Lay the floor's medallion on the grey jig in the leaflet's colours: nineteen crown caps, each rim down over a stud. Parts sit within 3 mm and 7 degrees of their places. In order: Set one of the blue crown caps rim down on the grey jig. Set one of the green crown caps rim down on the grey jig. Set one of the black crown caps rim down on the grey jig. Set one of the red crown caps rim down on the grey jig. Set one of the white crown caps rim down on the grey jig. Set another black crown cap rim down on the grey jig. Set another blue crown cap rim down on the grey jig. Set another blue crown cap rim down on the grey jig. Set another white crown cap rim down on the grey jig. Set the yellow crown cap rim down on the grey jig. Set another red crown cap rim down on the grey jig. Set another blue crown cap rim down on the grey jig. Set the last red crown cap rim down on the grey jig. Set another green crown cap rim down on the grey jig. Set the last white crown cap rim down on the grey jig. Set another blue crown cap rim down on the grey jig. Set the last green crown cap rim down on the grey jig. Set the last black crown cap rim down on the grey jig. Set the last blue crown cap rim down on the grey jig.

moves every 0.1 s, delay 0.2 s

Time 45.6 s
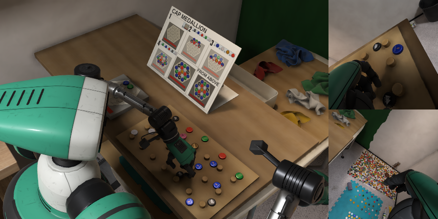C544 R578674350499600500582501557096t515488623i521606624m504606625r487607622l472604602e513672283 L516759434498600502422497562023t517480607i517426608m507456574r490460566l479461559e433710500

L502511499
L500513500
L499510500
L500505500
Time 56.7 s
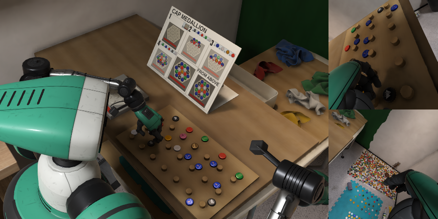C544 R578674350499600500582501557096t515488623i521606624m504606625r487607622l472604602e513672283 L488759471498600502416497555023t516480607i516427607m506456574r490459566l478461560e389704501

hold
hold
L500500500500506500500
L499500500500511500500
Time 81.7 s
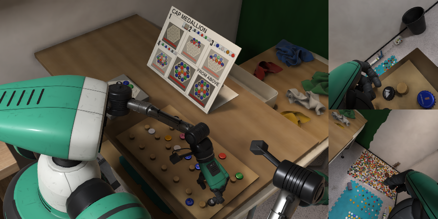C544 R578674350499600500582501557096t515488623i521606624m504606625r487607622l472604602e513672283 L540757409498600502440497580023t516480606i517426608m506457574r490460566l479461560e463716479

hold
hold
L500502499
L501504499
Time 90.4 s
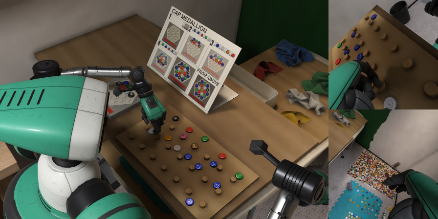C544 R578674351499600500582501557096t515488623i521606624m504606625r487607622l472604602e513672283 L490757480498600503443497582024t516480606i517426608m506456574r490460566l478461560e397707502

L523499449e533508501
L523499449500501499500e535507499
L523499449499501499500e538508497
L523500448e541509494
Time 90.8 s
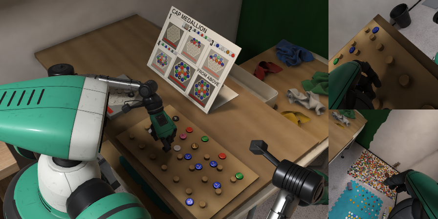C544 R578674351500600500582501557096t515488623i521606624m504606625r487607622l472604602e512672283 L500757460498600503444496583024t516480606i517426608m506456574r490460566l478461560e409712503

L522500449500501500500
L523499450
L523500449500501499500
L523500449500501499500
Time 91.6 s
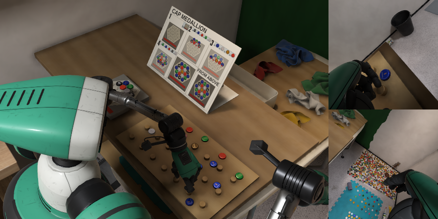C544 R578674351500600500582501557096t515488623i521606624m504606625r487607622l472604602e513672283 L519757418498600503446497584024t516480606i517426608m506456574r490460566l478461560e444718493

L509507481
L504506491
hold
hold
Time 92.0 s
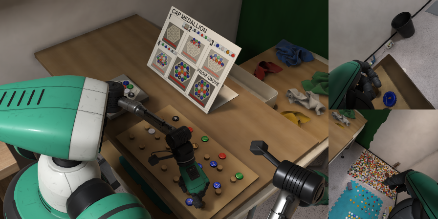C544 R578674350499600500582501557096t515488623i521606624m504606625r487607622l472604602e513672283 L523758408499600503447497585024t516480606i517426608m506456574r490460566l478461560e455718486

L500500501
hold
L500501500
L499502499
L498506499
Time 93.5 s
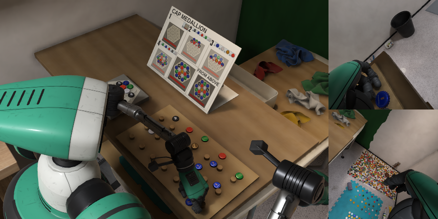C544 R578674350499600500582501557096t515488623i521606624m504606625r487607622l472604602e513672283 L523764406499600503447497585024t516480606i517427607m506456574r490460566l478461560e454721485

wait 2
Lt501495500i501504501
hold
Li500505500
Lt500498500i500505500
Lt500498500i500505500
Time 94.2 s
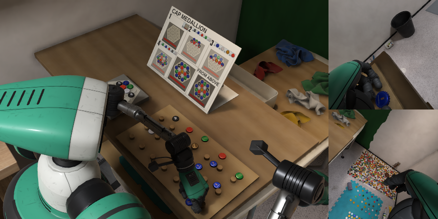C544 R578674350499600500582501557096t515488623i521606624m504606625r487607622l472604602e513672283 L523764406499600503447497585019t517477606i517429607m506456574r490460566l478461560e454721485

Lt500498500i500504500
Lt500497500i500504501
Lt500501500i500501500
Lt500498499i500503499m500500498r500500498l501499499
Lm500500497r500500497l501499497
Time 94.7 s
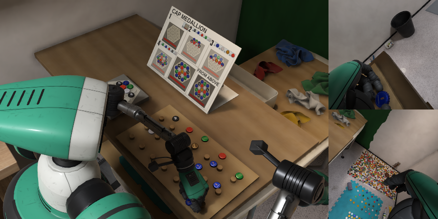C544 R578674350499600500582501557096t515488623i521606624m504606625r487607622l472604602e513672283 L523764406499600503447497585013t517474607i517435608m506456574r490460566l478461560e454721485

L500499500t500496499i500503499m500500497r500500497
L500497500t500497499m500500497r500500497l500500498
L500492500i501504499m500500497r500500497l500500498
L500485500m500500497l500500498
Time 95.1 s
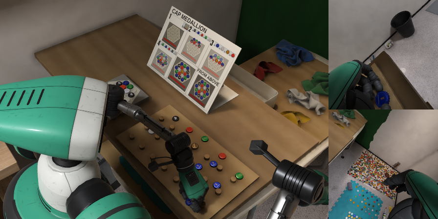C544 R578674351499600500582501557096t515488623i521606624m504606625r487607622l472604602e513672283 L523764406499600503447497585013t517473607i517435608m506456571r490460563l479460557e454721485

L500484505
L500488512m500500498r500499499l500499498
L501494525
L502498538
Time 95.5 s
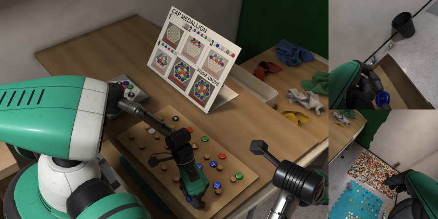C544 R578674350499600500582501557096t515488623i521606624m504606625r487607622l472604602e513672283 L524759408499600503447497585013t517473607i518435608m506456568r490460560l479460555e454720486

L499500549499500501500
L491500554e468495520
L482499554e462493521
L471499550
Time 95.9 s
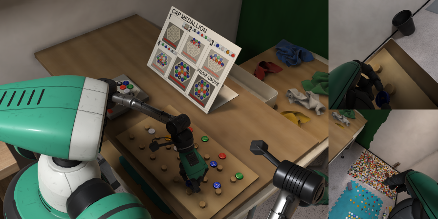C544 R578674350499600500582501557096t515488623i521606624m504606625r487607622l472604602e513672283 L523759424499600502447497585012t517473607i518435608m506456567r490459560l478459553e447719491

L464500546
L461501545
L461500545
L461500545
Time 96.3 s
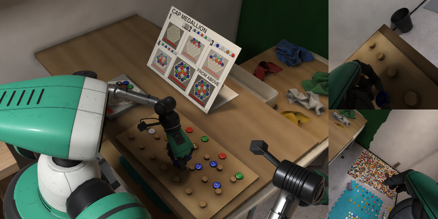C544 R578674351499600500582501557096t515488623i521606624m504606625r487607622l472604602e513672283 L513758442499600502447498585012t517473607i518435608m506456567r490459560l478459553e429717499

L461500544e449484505
L461501544
L462500545
L464500547
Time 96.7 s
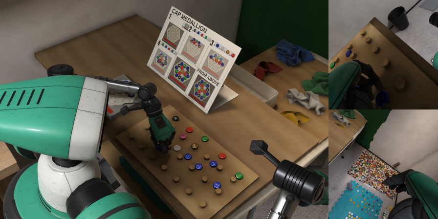C544 R578674351499600500582501557096t515488623i521606624m504606625r487607622l472604602e513672283 L496758462499600502447498585012t517473607i518435608m506456567r490459560l478459553e408712503

L469500550500500500500
L476500554
L483500557
L487499558
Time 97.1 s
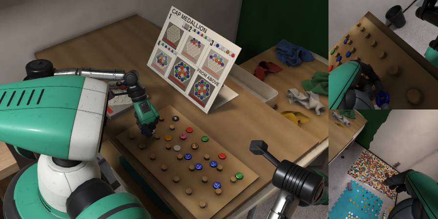C544 R578674350499600500582501557096t515488623i521606624m504606625r487607622l472604602e513672283 L482758482499600502447498585012t517473607i518435608m506456567r490459560l478459553e391706501

L488498558
L489497558
L489497558e513500504
L489498558
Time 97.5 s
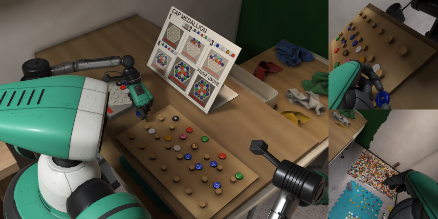C544 R578674351499600500582501557096t515488623i521606624m504606625r487607622l472604602e513672283 L476758505499600502447498585012t517473607i518435608m506456567r490459560l478459553e389705501

L490499556
L490500553
L492501544
L495501532
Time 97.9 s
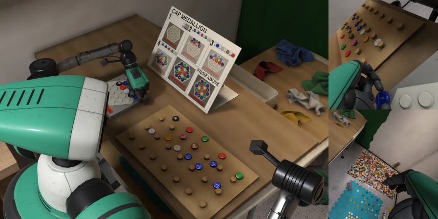C544 R578674351500600500582500557096t515488623i521606624m504606625r487607622l472604602e513672283 L472757528499600501447498585012t517473607i518435608m506456567r490459560l478459553e395706502

L498502518
L499501508
hold
hold
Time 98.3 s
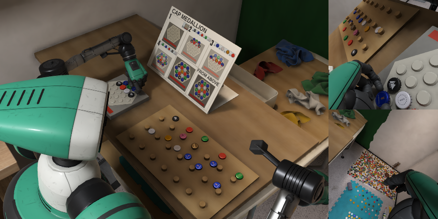C544 R578674351500600500582501557096t515488623i521606624m504606625r487607622l472604602e513672283 L469758540499600501447498585012t517473607i518435608m506456567r490459560l478459553e403707503

hold
L500502499
L499504499
hold
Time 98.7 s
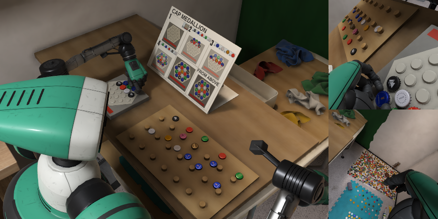C544 R578674351499600500582501557096t515488623i521606624m504606625r487607622l472604602e513672283 L469758540498600502447497585012t517473607i518435608m506456567r490459560l478459553e403707503

hold
hold
Lt500499499i500502499
L500499500t499500500i500501500
Lt500501500i500499500
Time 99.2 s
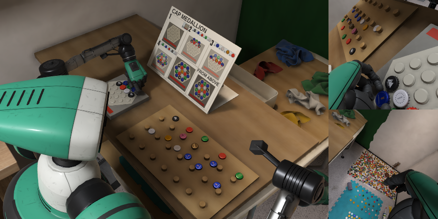C544 R578674350499600500582501557096t515488623i521606624m504606625r487607622l472604602e513672283 L469759540498600502447497585012t517473607i518435608m506456567r490459560l478459553e403707503

L500498500t500502500i500498500
L500496499t500503500i500496500m500500501r500500501l500500501
L501493499t499507501i499492500m500500504r500500502
L503494494500499500500t499505500i499494499m500500505r500502503l500500503
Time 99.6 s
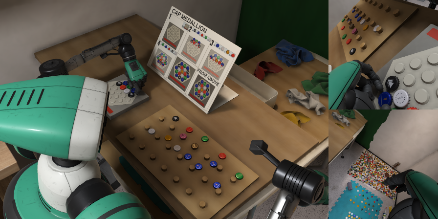C544 R578674351499600500582501557096t515488623i521606624m504606625r487607622l472604602e513672283 L469758540498600502447497585015t517474607i518433608m506456567r490459560l478459553e403707503

L507497488500497500500m500500505r500502503
L513500479500494500500t500500499r500501503
L519500472500491500500m500500502l500500502
L524499464500489500500r500499502l501502503
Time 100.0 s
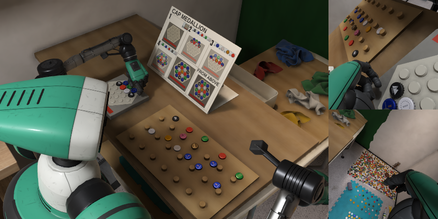C544 R578674351499600500582501557096t515488623i521606624m504606625r487607622l472604602e513672283 L470757538498600502446497584023t516480607i517427608m506456572r490461563l478459556e401707503

L527499459500488500500m500500501r500499502e488496498
L529499456499488499500l500501501e491496499
L530499455499487499500
L530500456500487499500
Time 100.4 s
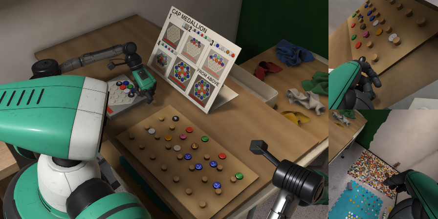C544 R578674350499600500582501557096t515488623i521606624m504606625r487607622l472604602e513672283 L481757522497600503433496574023t516480606i517427607m506456574r490460566l479461559e397707502

L530499456500487500500
L529500456500487500500
L529499456499487499500
L530499456500487499500
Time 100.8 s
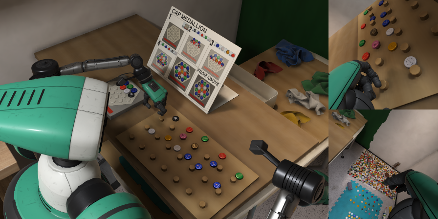C544 R578674351499600500582501557096t515488623i521606624m504606625r487607622l472604602e513672283 L493757504497600502420496560023t516480606i517427607m506456574r490460566l478461559e396707502

L529500456500487500500e519503502
L529500456500487500500
L529499456500487499500
L529500456500487499500
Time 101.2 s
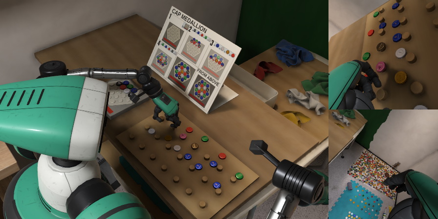C544 R578674351499600500582501557096t515488623i521606624m504606625r487607622l472604602e513672283 L505757486497600502411496545023t516480606i517427607m506456574r490460566l478461559e402709503

L529500456500487500500
L530500457500487500500
L530499456500487500500e542506494
L529499456500487499500
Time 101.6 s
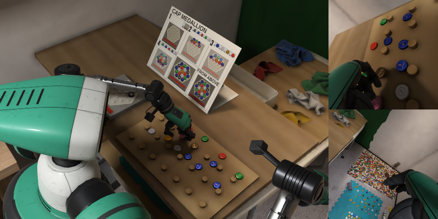C544 R578674351499600500582501557096t515488623i521606624m504606625r487607622l472604602e513672283 L517757468497600501404496528023t516480606i517427607m506456574r490460566l478461559e415712503

L529499456500487499500
L529500456500487500500
L530499456500487500500
L529500456500487500500
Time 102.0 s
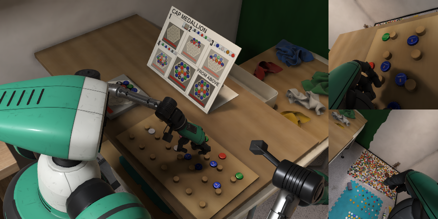C544 R578674350500600500582501557096t515488623i521606624m504606625r487607622l472604602e513672283 L529757451497600500401497511023t516480606i517427607m506456574r490460566l478461559e433715499

L529500457500487499500e546502471
L526499461500488499500e541499471
L522500466501490499500
L516504475500493500500
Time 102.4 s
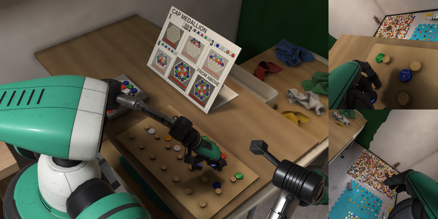C544 R578674350500600500582501557096t515488623i521606624m504606625r487607622l472604602e513672283 L541757433497600500400497493023t516480606i517427607m506456574r490460566l478461559e452717488

L511507483500495500500
L505506492
hold
hold
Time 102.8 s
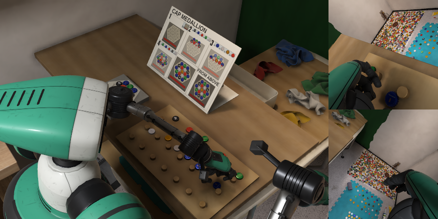C544 R578674350499600500582501557096t515488623i521606624m504606625r487607622l472604602e513672283 L548759423497600500402497483023t516480606i517427607m506456574r490460566l478461559e463718479

hold
hold
L500500500
Le502486504
Le504472507
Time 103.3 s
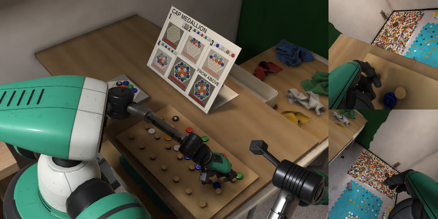C544 R578674350499600500582501557096t515488623i521606624m504606625r487607622l472604602e513672283 L548759423497600500402497483023t516480606i517427607m506456574r490460566l478461559e463718478

Le505464507
Le505464504
L500500500e504464502
Le504464500
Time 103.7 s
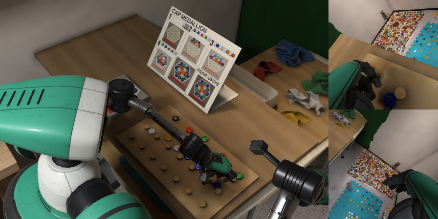C544 R578674351499600500582501557096t515488623i521606624m504606625r487607622l472604602e513672283 L548759423497600500402497483023t516480606i517427607m506456574r490460566l478461559e465709480

Le503474499
hold
hold
L500501500
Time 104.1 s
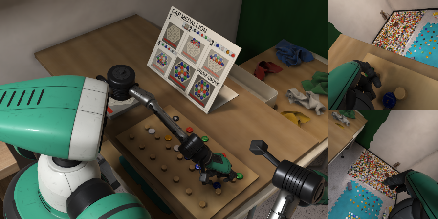C544 R578674350499600500582501557096t515488623i521606624m504606625r487607622l472604602e513672283 L548759423497600500402497483023t516480606i517427607m506456574r490460566l478461559e466696480

L501504499
L501509499
L500513499
L500512500
